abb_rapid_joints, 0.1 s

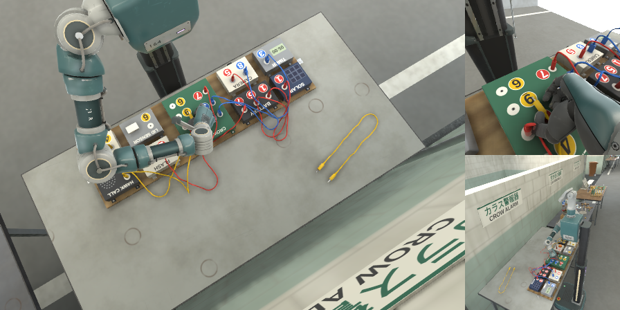R joints 44 30 -97 100 92 -67 -50, 183 -5 36, -41 -29 -86, -55 83 -1, 12, tips 18 28 106, 17 66 108, 7 44 74, -10 40 66, -21 39 60. Torso joints 870. Base. Camera 630 -91 1187, -20 12 -97, 50 86 0
MoveAbsJ [43.9,30.1,-97.1,100.0,91.8,-67.5,-50.5], vmax, fine, tool0;
g_MoveTo 11.7;
Set_thumb [18.2,28.1,106.0];
Set_index [17.4,65.9,107.7];
Set_middle [6.7,43.7,73.5];
Set_ring [-9.7,39.9,65.8];
Set_little [-21.4,38.7,59.7];
Set_torso [870.3];
Set_base [0.0,0.0,0.0];

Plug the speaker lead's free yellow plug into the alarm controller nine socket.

MoveAbsJ [43.6,30.3,-96.8,100.0,91.7,-66.7,-50.3], vmax, fine, tool0;
g_MoveTo 10.9;
Set_thumb [17.2,28.1,106.0];
Set_index [17.1,65.8,107.6];
Set_middle [6.7,43.7,73.7];
Set_ring [-9.8,39.9,65.7];
Set_little [-21.2,38.6,59.7];
Set_base [0.0,0.1,0.0];
